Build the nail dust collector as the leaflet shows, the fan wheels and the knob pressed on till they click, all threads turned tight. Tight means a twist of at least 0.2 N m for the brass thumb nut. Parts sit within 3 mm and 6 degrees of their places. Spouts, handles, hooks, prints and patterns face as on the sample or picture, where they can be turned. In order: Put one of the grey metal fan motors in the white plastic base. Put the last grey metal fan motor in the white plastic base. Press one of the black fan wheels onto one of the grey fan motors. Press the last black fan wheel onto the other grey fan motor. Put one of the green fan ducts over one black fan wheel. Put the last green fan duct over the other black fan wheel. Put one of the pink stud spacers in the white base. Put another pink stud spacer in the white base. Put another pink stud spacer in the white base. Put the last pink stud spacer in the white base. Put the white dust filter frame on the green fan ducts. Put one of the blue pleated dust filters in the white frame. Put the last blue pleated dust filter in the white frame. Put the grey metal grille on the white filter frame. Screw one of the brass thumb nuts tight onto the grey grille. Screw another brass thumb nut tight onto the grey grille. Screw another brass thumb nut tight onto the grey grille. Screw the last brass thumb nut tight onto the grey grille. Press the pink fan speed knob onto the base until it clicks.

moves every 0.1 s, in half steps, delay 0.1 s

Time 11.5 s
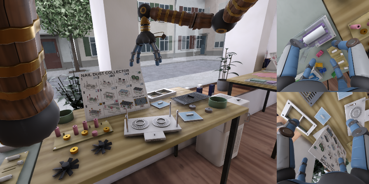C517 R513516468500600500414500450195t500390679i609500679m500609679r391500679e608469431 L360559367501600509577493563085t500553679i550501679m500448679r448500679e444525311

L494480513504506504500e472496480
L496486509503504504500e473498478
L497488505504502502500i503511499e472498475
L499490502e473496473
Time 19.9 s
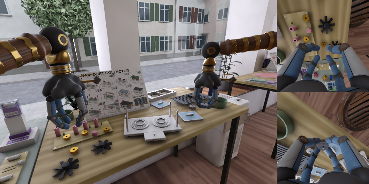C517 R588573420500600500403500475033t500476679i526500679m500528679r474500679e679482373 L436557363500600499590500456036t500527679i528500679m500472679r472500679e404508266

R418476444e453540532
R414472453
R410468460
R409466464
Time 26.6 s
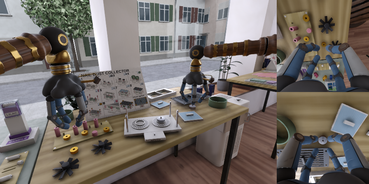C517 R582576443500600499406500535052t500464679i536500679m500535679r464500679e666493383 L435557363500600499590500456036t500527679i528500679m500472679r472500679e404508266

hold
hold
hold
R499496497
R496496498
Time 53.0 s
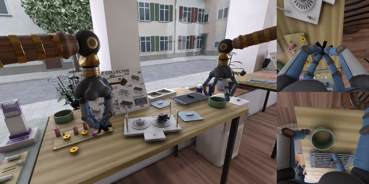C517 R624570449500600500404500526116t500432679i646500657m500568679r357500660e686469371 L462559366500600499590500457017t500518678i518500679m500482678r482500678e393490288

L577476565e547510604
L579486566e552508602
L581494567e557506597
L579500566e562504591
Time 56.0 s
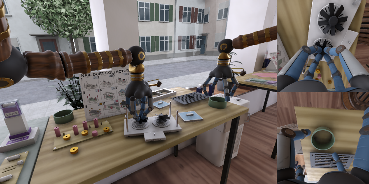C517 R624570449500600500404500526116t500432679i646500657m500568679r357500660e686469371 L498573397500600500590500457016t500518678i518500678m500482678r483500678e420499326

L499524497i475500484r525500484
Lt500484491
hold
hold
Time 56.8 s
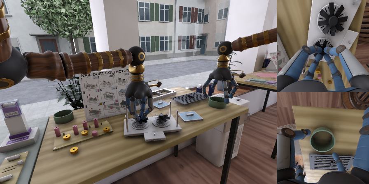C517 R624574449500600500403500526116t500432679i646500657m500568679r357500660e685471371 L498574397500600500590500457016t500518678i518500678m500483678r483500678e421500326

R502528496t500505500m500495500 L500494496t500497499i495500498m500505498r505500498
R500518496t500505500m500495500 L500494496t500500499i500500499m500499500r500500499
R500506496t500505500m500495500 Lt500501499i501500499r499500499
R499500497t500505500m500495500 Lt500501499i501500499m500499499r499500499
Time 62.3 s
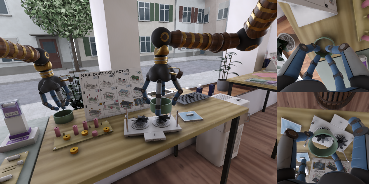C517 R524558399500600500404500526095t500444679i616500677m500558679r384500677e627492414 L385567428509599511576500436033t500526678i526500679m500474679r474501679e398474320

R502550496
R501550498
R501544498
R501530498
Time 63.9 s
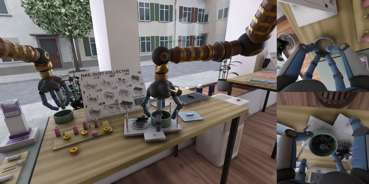C517 R524575399500600500404500526099t500441679i616500677m500560679r384500677e628497409 L385567428509599511576500436033t500526678i526500679m500474679r474501679e398474320

Rt500498500m500502500
Rt500494500i505500498m500506500r495500497
Rt500493500i517500491r483500491
Rt500495500i520500488m500504500r480500488 Lt500508504i513500505m500491503r487499505
Ri519500488r480500487 Lt500533509i541500509m500467508r460499509
Ri514500490 Lt500555506i583500499m500439505r416500499
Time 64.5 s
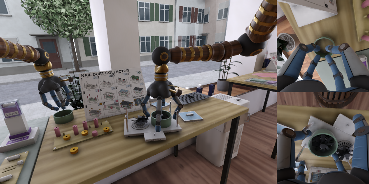C517 R524575399500600500404500526111t500435679i630500670m500565679r370500670e628497409 L385567428509599511576500436036t500528679i529500680m500472679r472500680e398474320

Ri510500493r491500492 Lt500563498i599500479m500430497r400500479
Ri505500495r495500495 Lt500551492m500447492
Rr495500496
Ri502500498r495500496 Lt500514496i515500489r485500489
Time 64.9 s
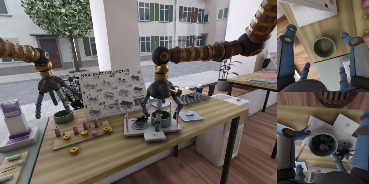C517 R524575399500600500404500526111t500435679i644500659m500565679r359500662e628497409 L385567428509599511576500436176t500597683i628500671m500402682r372500671e398474320

Li510500492r490500492
Rr497500497 Lt500501500
Ri505500496
R501494498 Lt500491500m500505500
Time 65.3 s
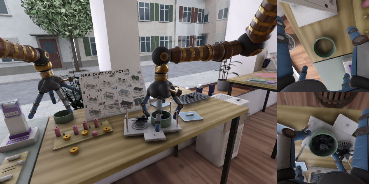C517 R524575399500600500404500526111t500435679i643500660m500565679r355500658e628497409 L385567428509599511576500436195t500611679i645500658m500391679r355500658e398474320

R503484499i502500498 L501500498t500487500m500511500
R505470507 L501502498m500512500
R509458522 L504502497t500492500m500512500
R515456546500498500500 L504502497t500494500m500512500
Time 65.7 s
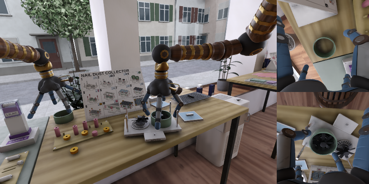C517 R525572400500600500404500526111t500435679i646500658m500565679r354500658e629496410 L385568428509599511576500435177t500598679i646500658m500401679r354500657e398475320

R524470572 L501504498t500495500m500512500
R531484591e528460516 L501504498t500495500m500512500
R534490597 L501502498t500493500m500512500
R535490600 L502502496t500492500m500512500
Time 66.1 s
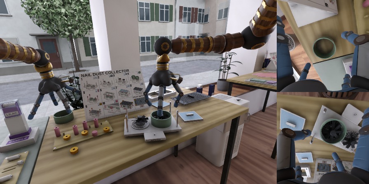C517 R529565414500600500403500525111t500435679i646500658m500566679r354500658e634489413 L385569428509599511576500435156t500591679i646500658m500416679r354500657e398475320

R533488599 Lt500492500m500512500
R533490596502498501500 L500500496t500492500m500505500
R533490596 L499500497500502500500t500492500m500505500
R534490597e501468516 Lt500491500m500503500
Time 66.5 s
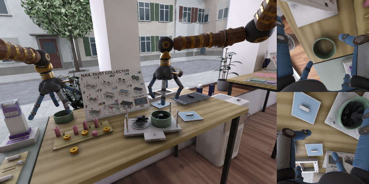C517 R537563436500600500403500525111t500435679i646500658m500566679r354500658e639482415 L385569428509599511576500436133t500581679i646500658m500429679r354500657e398476320

R533490596 Lt500491500
R532490598 Lt500498500m500501500
R533492596 Lt500499499i499500501m500507499r501500501
R534490597501498498500 Lt500499500i500499500m500501500r501500500
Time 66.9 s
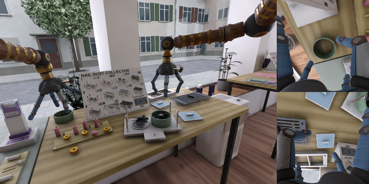C517 R544562458500600500403500524111t500435679i646500658m500566679r354500658e639476417 L385570428509599511576500435120t500571679i646500658m500431679r354500657e398476320

R534490597 Lm500502500
R533488596e473476522 Lt500496500i500500499m500498500r499500499
R531488596e471476523 Lr497500497
R533488596e463480524 Li501500499r497500497
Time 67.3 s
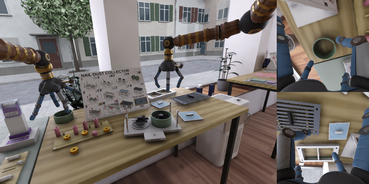C517 R550560478500600499403501523111t500435679i646500658m500566679r354500658e636471421 L385570428509599511576500435117t500570679i646499658m500434679r358500661e398475320

R533492595502498501500e460484522 Li503500497r495500496
R531490591e452484525 Li503500497
R526490582e448486523 Li505500496r495500496
R520492563e453490519 Li503500497r496500496
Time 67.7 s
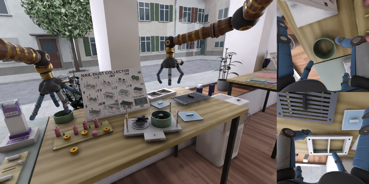C517 R558558502499600498402500522111t500435679i646500658m500566679r354500658e628467426 L385570428509599511576500435115t500568679i642500661m500433679r357500660e398476320

R513494538 Lr498500498
R507496517 Li504500496
Li503500497
R501498498503500499500 Li503500497
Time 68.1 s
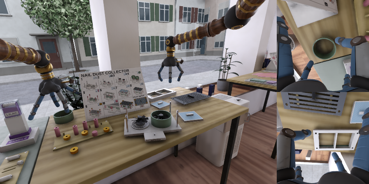C517 R562557512499600499403500522111t500435679i646500658m500566679r354500658e622465429 L385570428509599511576500435115t500568679i641500662m500433679r354500657e398476320

Li503500497
Li503500497
Li503500497
Li503500497
R498496495 Li503500497
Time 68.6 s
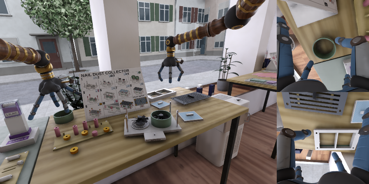C517 R562557513500600500403500522111t500435679i646500658m500566679r354500658e622465429 L385570428509599511576500435115t500568679i639500663m500433679r354500657e398475320

L500500496
hold
hold
hold
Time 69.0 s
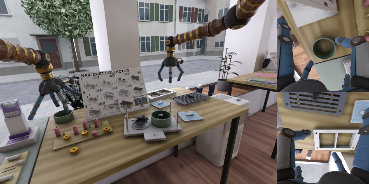C517 R562557512500600500403500522111t500435679i646500658m500566679r354500658e623465429 L385570428509599511576500435115t500568679i637500665m500433679r354500657e398476320

L499510497i506500495
L499524497
L500534496
L499536497t500497500i507500493m500503500
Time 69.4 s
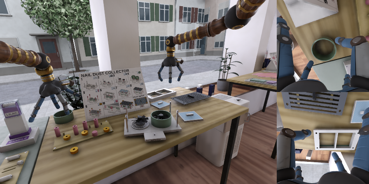C517 R562557512500600500403500522111t500435679i646500658m500566679r354500658e623465429 L385574428509599510576500435115t500568679i639500664m500433679r354500657e399477321

L501530498t500495500m500505500
L502520496t500495500
Lt500495500m500505500
Lt500495500m500505500
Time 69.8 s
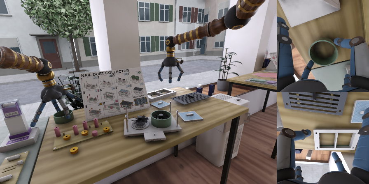C517 R562557512500600500403500522111t500435679i646500658m500566679r354500658e623465429 L385580428509599510576500435107t500563679i640500662m500437679r354500657e402480322

Lt500495500m500505500
Lt500495500m500505500
L501498498500498500500t500499500m501500500
Lt500496499i505500496m500505499r502500502
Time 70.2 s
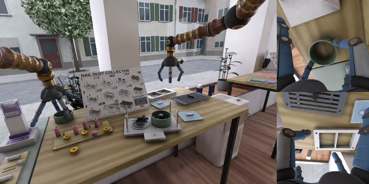C517 R562557512500600500403500522111t500435679i646500658m500566679r354500658e623465429 L385580428509599511576500435098t500559679i640500662m500441679r354500657e402480322

Lt500492498i501500499m500511498r507500506
Lt500489497i496500503m500516496r507500506
L500496496i492500506r508500506
L500486496t500489498i493500505m500516497r508500506
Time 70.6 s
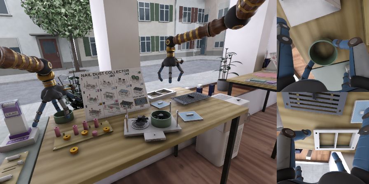C517 R562557512500600500403500522111t500435679i646500658m500566679r354500658e623465429 L385580428509599511576500435096t500557678i636500666m500442678r360500662e402480322

R499496497 L500470496i497500502r508500506e495482506
L499446497i499500500r508500505e486472502
L499426497r508500505e483468498
L502406496r508500505e479462496
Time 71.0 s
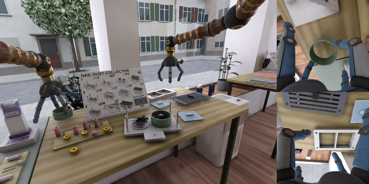C517 R561557513500600500403500522111t500435679i646500658m500566679r354500658e622465429 L385574428509599511576500436095t500557679i627500672m500442679r368500668e399477321

L500392496i504500497r508500505e478454496
L501386498r509500505e479450501
L501386498e482450505
L501386498e486448506
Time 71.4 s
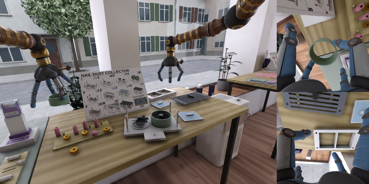C517 R561557512500600500403500522111t500435679i646500658m500566679r354500658e622465429 L385549428508599511576501436095t500557679i623500675m500442679r379500675e393467317

L499386497e488448505
L504386497r502500501e490446511
L513392497e493448510
L541408498500506500500e497462510
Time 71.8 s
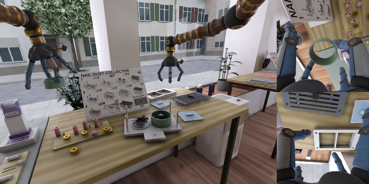C517 R561557512500600500403500522111t500435679i646500658m500566679r354500658e622465429 L385524428509599511576500436095t500557679i623500675m500442679r382500676e388456315

L573430496500510500500e502476514
L596456496498512499500e506488514
L606478494498512499500e509496518
L609504492499512497500e513512520
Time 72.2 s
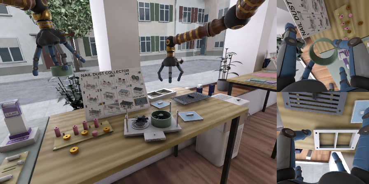C517 R562557512500600500403500522111t500435679i646500658m500566679r354500658e622465429 L402511428509599510572501430095t500557679i623500675m500442679r383500677e387449315

L606522488501512498500e513522518
L604534484501514498500
L601538481499514497500
L599540476499514497500
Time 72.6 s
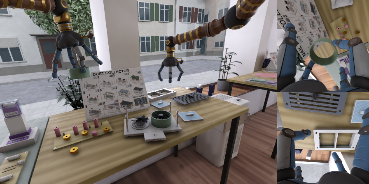C517 R562557512500600500403500522111t500435679i646500658m500566679r354500658e622465429 L425517425510599510564501424095t500557679i623500675m500442679r383500677e389453318

L599544471500512500500e517530515
L598542468500512500500e516524517
L596542469501514498500
L596542469499514497500
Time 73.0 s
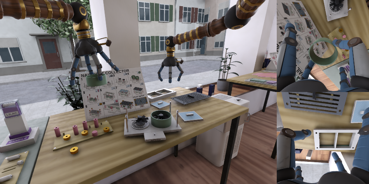C517 R562557512500600500403500522111t500435679i646500658m500566679r354500658e622465429 L447526420511599508557501418095t500557679i623500675m500442679r383500677e392460320

L596540465498512499500
L596538459500512500500e523526520
L594536455501514498500e522528515
L592534450501514498500e523530516
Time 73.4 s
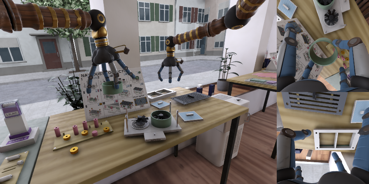C517 R562557513500600500403500522111t500435679i646500658m500566679r354500658e622465429 L468536412511599507549501413095t500557679i623500675m500442679r383500677e396467324

L591534447500512500500e525530517
L591536447498512499500e528530520
L587538450499514497500e531530522
L569550460501512498500
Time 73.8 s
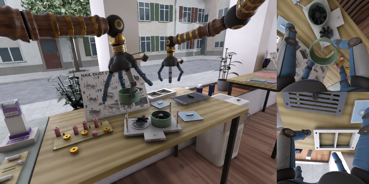C517 R562557512500600500403500522111t500435679i646500658m500566679r354500658e622465429 L489544401512599506540500408095t500557679i623500675m500442679r383500677e402473327

L550556471500510500500
L525548481500506500500
L509532491501504498500
L499514497
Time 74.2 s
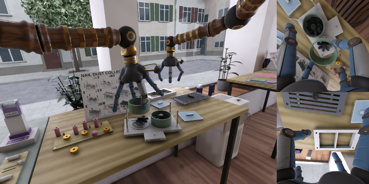C517 R562557513500600500403500522111t500435679i646500658m500566679r354500658e622465429 L498555397512599505534501406095t500557679i623500675m500442679r383500677e407480329

hold
hold
hold
L499512497
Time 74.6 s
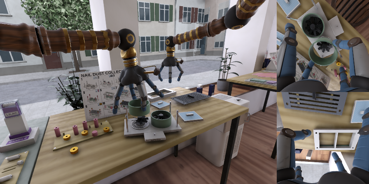C517 R561557512500600500403500522111t500435679i646500658m500566679r354500658e622465429 L498556397513599505533500406095t500557679i623500675m500442679r383500677e407481328

L499528497499500502500e507508504
L500542496e510512503
L499548497500500500500e511518496
L499550497e510522494
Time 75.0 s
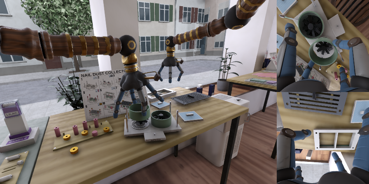C517 R562557512500600500403500522111t500435679i646500658m500566679r354500658e622465429 L498562397512599504533500406095t500557679i623500675m500442679r383500677e408483328

L499544497e510520494
L500530496e508514497
L499518497
L499512497
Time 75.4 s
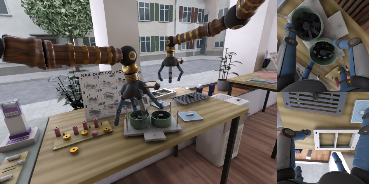C517 R562557512500600500403500522111t500435679i646500658m500566679r354500658e622465429 L498572396513599504533500406095t500557679i623500675m500442679r383500677e410487327

L499510497
hold
hold
hold
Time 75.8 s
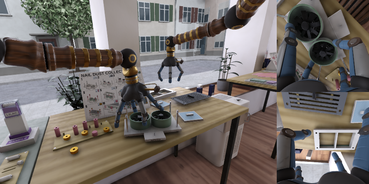C517 R562557512500600500403500522111t500435679i646500658m500566679r354500658e622465429 L498575397513599504534500406095t500557679i623500675m500442679r383500677e411489326

L499498497t500495499i503500498m500508499
L499500497500498500500t500499500i501500500m500501500
Lt500501500m500499500
Lt500502500m500499500
Lt500502500m500498500
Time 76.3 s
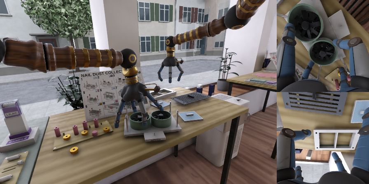C517 R562557512500600500403500522111t500435679i646500658m500566679r354500658e622465429 L498575397513599504534500406098t500558679i623500675m500441679r383500677e411489326

Lt500503500m500497500r498500499
Lt500506500i512500492m500494500r485500492
Lr483500490
Li517500488r484500490
L499496497i513500490r488500491
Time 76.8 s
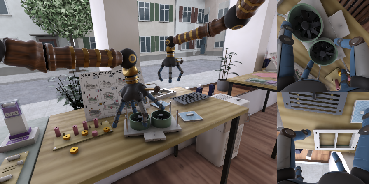C517 R562557512500600500403500522111t500435679i646500658m500566679r354500658e622465429 L498575397513599504534500406109t500564679i631500669m500435679r371500671e411489326

L499488497r488500491
L500478496i505500495r491500492
L502462496i503500497
L501452498i504500496e492478512
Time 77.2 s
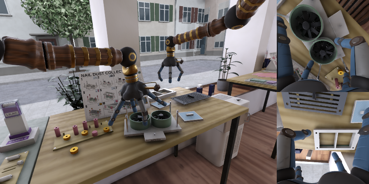C517 R562557512500600500403500522111t500435679i646500658m500566679r354500658e622465429 L498572396513599505534500406111t500565679i643500660m500434679r357500660e410488326

L499452497i505500496r498500499e492476512
L499462497e496482509
L499478497
Li501500499
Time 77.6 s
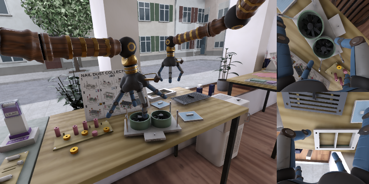C517 R562557513500600500403500522111t500435679i646500658m500566679r354500658e622465429 L498563396513599505534500406112t500565679i645500659m500434679r354500657e408484328

hold
hold
Lt500503500i498500501m500498500r502500501
Lt500513503i490500508m500487503r510500508
Lt500528503i478500515m500472503r522500515
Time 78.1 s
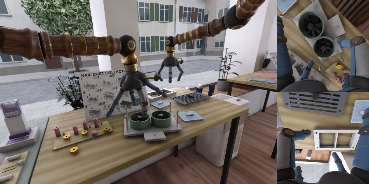C517 R562557512500600500403500522111t500435679i646500658m500566679r354500658e622465429 L498562396513599504534500406114t500567679i644500659m500433679r356500659e408483328

Lt500533501i470500518m501463500r530500518
Lt500526498i474500514m501469497r527500514
Lt500517497i484500507
Lt500511497m500493498
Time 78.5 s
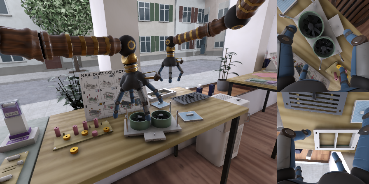C517 R562557512500600500403500522111t500435679i646500658m500566679r354500658e622465429 L498562396513599504534500406184t500601681i617500676m500397681r383500676e408483328

hold
Lt500502499
L499496497t500499500
L499490497
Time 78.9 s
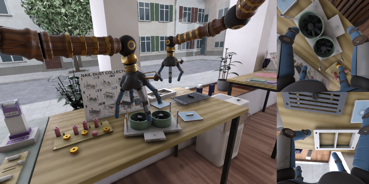C517 R562557512500600500403500522111t500435679i646500658m500566679r354500658e622465429 L498562396513599504534500406195t500611678i610500679m500391679r390500679e408483328

L496484498500502500500t500494500i495500500m500504500r505500500
L492478498500506500500t500489500i490500500m500510500r510500500
L483478498499508502500t500488500i488500500m500511500r511500500
L471480499498510504500t500490500i489500500m500511500r511500500
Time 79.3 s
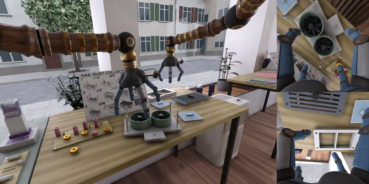C517 R562557512500600500403500522111t500435679i646500658m500566679r354500658e622465429 L497559397513599504532500405184t500602679i602500679m500398679r398500679e407482328

L462486501500512504500t500494500i489500500m500511500r511500500
L453492501501512503500t500495500i489500500m500511500r511500500
L445498502499512502500t500495500i489500500m500511500r511500500e478478487
L445500502499512502500t500493500i489500500m500511500r511500500e480476490
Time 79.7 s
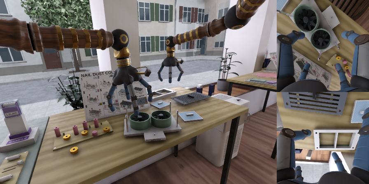C517 R562557513500600500403500522111t500435679i646500658m500566679r354500658e622465429 L488556397510599503523500403161t500593679i588500679m500412679r412500679e404478326

L445500502498512504500t500492500i489500500m500511500r511500500
L446500500500512504500t500492500i489500500m500511500r511500500
L448502501500510504500t500491500i488500500m500511500r511500500
L448504501499510502500t500491500i488500500m500511500r512500500
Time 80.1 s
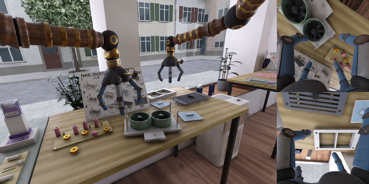C517 R562557513500600500403500522111t500435679i646500658m500566679r354500658e622465429 L476557398508600501514500401138t500583679i575500679m500425679r425500679e399473323

L447506503499512502500t500491500i488500500m500512500r512500500
L445510502500512504500t500491500i488500500m500512500r512500500
L446510500500512504500t500490500i488500500m500512500r512500500e488486492
L448510501501512503500t500488500i488500500m500512500r512500500e488484492
